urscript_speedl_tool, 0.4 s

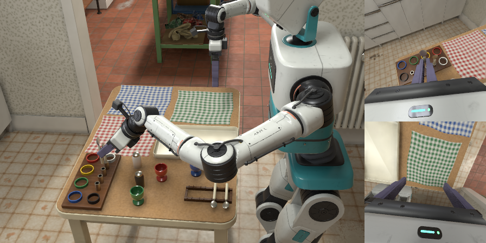R 97 848 1519, 0 100 0, 9 0 100, 128. L -307 891 1102, -65 71 26, 38 1 93, 8. Base. Camera 1017, -3 58 82, 100 5 0

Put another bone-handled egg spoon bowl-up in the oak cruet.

speedl(in_tool([0.000, 0.000, 0.000, 0.00, 0.00, 0.00]), a=5) # right
rq_move(0) # right
speedl(in_tool([0.001, 0.002, 0.011, 0.00, 0.00, 0.00]), a=5) # left
rq_move(244) # left
set_base([0.000, 0.000, 0.000])
